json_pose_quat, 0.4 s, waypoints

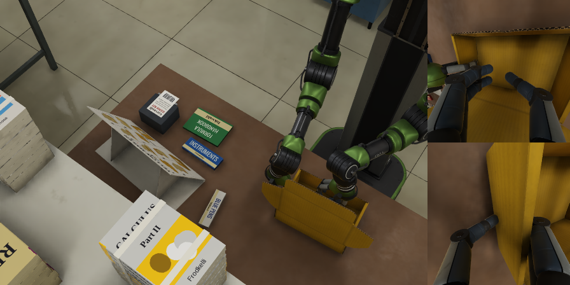R 548 -80 26, -4 39 -92, -10 91 39, 4, tips 0 -8 142, 12 13 145, -12 13 145. L 513 54 125, -2 -35 -94, 1 94 -35, 21, tips 0 20 145, 12 -18 146, -12 -18 146. Base. Camera 1323 248 1730, -40 -34 -85, -61 79 -3
{"right": {"position": [0.548, -0.080, 0.026], "rotation": [0.008, 0.052, -0.978, -0.200], "gripper": 0.004, "thumb": [0.000, -0.008, 0.142], "index": [0.012, 0.013, 0.145], "middle": [-0.012, 0.013, 0.145]}, "left": {"position": [0.513, 0.054, 0.125], "rotation": [0.007, -0.004, -0.984, 0.179], "gripper": 0.021, "thumb": [0.000, 0.020, 0.145], "index": [0.012, -0.018, 0.146], "middle": [-0.012, -0.018, 0.146]}, "base": [0.000, 0.000, 0.000]}

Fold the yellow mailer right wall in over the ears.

{"right": {"rotation": [0.009, 0.052, -0.978, -0.200], "gripper": 0.000, "thumb": [0.000, 0.019, 0.125], "index": [0.012, -0.005, 0.137], "middle": [-0.012, -0.005, 0.137]}, "left": {"position": [0.494, -0.054, 0.109], "rotation": [0.027, -0.098, -0.961, 0.256], "gripper": 0.022, "index": [0.012, -0.019, 0.147], "middle": [-0.012, -0.019, 0.147]}}
